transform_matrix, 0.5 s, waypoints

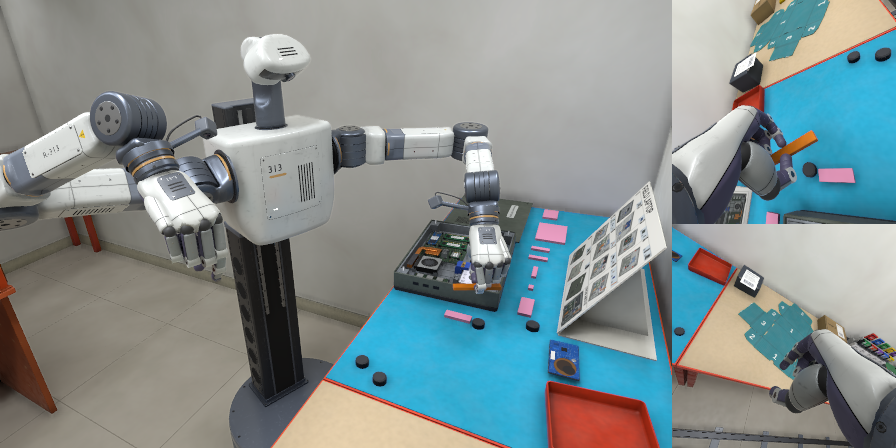R 460 -340 337, 0 0 -100, 98 18 0, 15, tips 15 25 125, 15 68 125, 6 43 74, -10 41 66, -22 39 60. L 535 197 106, 0 0 -100, -74 67 0, 4, tips 18 -33 107, 19 -59 109, 7 -45 63, -10 -43 56, -22 -42 51. Base. Camera 991 -495 628, -74 53 -41, 60 80 -5
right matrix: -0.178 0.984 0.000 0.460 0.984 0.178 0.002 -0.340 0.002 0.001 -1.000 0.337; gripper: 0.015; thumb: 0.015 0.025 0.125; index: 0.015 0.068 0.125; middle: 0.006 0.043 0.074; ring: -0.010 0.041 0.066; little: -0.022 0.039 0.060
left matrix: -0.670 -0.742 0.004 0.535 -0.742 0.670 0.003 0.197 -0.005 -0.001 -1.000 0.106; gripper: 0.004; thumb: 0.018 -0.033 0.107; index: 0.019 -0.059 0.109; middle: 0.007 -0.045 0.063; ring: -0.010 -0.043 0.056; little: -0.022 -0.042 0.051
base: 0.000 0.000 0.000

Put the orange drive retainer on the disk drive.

right matrix: -0.178 0.984 0.000 0.460 0.984 0.178 0.000 -0.340 0.000 0.000 -1.000 0.337; thumb: 0.015 0.026 0.125; middle: 0.006 0.043 0.075; little: -0.021 0.039 0.060
left matrix: -0.885 -0.466 -0.001 0.458 -0.466 0.885 0.006 0.303 -0.002 0.006 -1.000 0.073; gripper: 0.001; thumb: 0.018 -0.037 0.104; index: 0.020 -0.052 0.105; little: -0.021 -0.042 0.051
